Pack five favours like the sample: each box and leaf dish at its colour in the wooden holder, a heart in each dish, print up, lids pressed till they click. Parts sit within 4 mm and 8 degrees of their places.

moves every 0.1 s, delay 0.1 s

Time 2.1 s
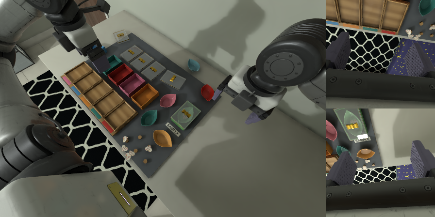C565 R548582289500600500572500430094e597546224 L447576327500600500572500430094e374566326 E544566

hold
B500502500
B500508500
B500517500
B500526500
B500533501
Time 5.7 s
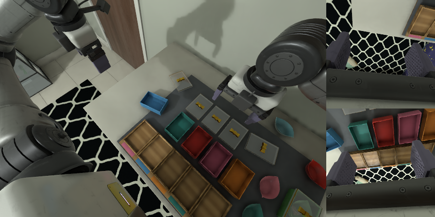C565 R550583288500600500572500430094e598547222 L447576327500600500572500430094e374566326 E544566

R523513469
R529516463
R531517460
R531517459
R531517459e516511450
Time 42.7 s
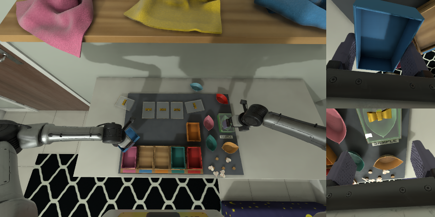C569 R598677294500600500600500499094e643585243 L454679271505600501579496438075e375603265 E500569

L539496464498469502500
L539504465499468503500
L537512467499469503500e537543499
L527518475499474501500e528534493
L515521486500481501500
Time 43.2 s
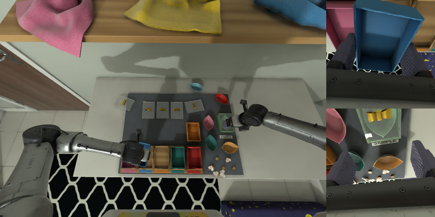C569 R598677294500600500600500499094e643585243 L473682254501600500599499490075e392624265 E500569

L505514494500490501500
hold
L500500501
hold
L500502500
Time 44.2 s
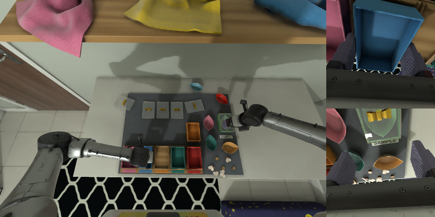C569 R598677294500600500600500499094e643585243 L475693253500600500600500499075e395630261 E500569

L500505500500500500506
L500502500
hold
hold
hold
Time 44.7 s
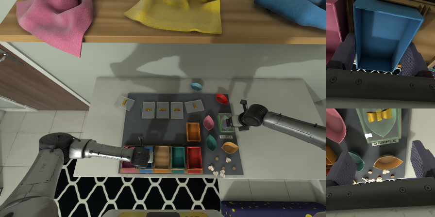C569 R598677294500600500600500499094e643585243 L475696253500600500600500499081e396631261 E500569

hold
L500499500
L499489500
L502479502500500500503e501493509
L517478509e515496517
L533483517e531502520
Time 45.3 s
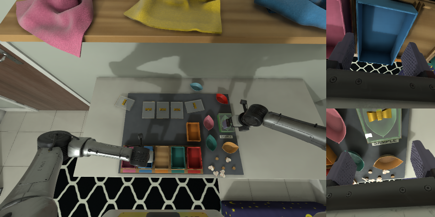C569 R598677294500600500600500499094e643585243 L476690253500600500600500499081e395629262 E500569

L543489522e540504520
L545494523e543504519
L545498523e544504517
L545499523e544503514
L545500523e543501511
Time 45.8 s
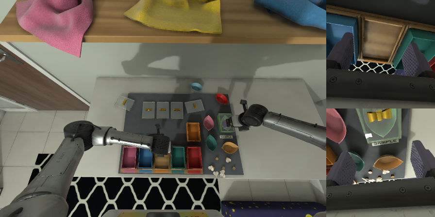C569 R598677294500600500600500499094e643585243 L501686266499600500600501499084e421631274 E500569

L545501523e543500509
L545503523e544499508
L545504523e544497506
L544504523
L544505523
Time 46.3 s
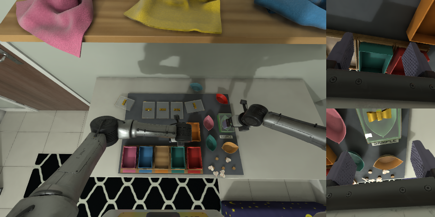C569 R598677294500600500600500499094e643585243 L524687278499600500600501499084e440631277 E500569

L544508523
L541510521
L532512517
L522512512
L510508506
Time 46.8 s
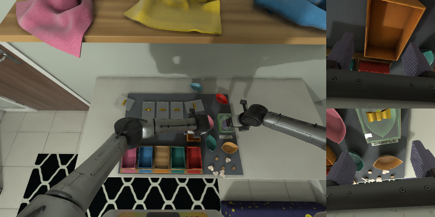C569 R598677294500600500600500499094e643585243 L546693289499600499600501499084e468628274 E500569

hold
hold
hold
L501508499
L501514499
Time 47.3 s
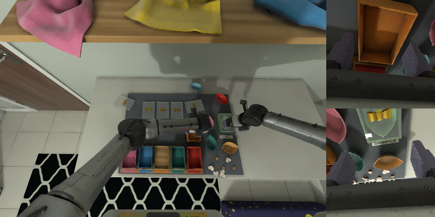C569 R598677294500600500600500499094e643585243 L546694289500600500600500499084e469628274 E500569

L500513499
L500509499
L499505500
hold
hold
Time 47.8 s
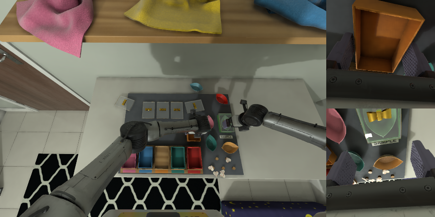C569 R598677294500600500600500499094e643585243 L546699289500600500600500499084e470630272 E500569

L500500500500500500489
hold
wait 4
L500500500500500500497
hold
L500498500
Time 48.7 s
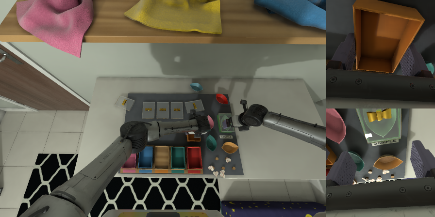C569 R598677294500600500600500499094e643585243 L546699289500600500600500499075e470630271 E500569

L499491500e496495507
L496482498
L487474492
L479469484
L471471478
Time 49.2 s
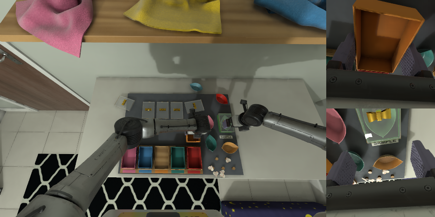C569 R598677294500600500600500499094e643585243 L541688285500600500600500499075e461628277 E500569

L467474475
L464479472e462501505
L462484471e462501502
L461488471e463504498
L461492470e464505495
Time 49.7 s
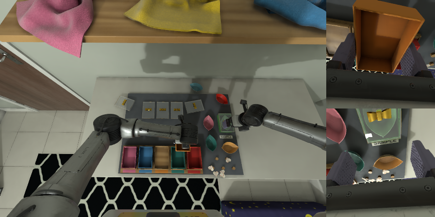C569 R598677294500600500600500499094e643585243 L524678272500600500600500499075e444629279 E500569

L461497469e464506492
L460502469e464506490
L462510471
L465517474
L476521481
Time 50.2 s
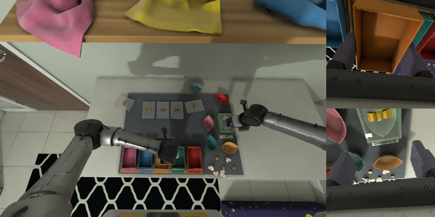C569 R598677294500600500600500499094e643585243 L501680255500600500600500499075e421633272 E500569

L487521489
L496514497
hold
hold
hold
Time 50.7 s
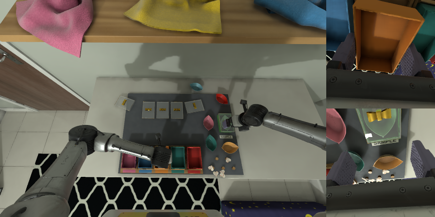C569 R598677294500600500600500499094e643585243 L498686252500600500600500499075e418635269 E500569

L500511500
L500521500
L500521499e501504496
L500516500e501502498
L500510501
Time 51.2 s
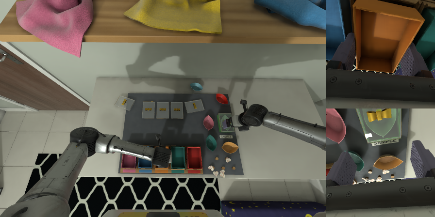C569 R598677294500600500600500499094e643585243 L498693252500600500600500499075e418637267 E500569

L500506500500500500506
hold
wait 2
L500500500
hold
hold
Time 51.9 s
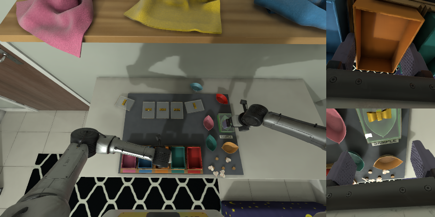C569 R598677294500600500600500499094e643585243 L498696252500600500600500499075e418637267 E500569

hold
hold
hold
L500498500
L500488500
L497479502
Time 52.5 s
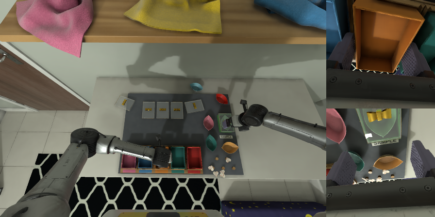C569 R598677294500600500600500499094e643585243 L498696252500600500600500499081e418637267 E500569

L482479510
L466484518e465479507
L456486523
R498500499500500500460 L455487524
R493502494500500500460 L457488523
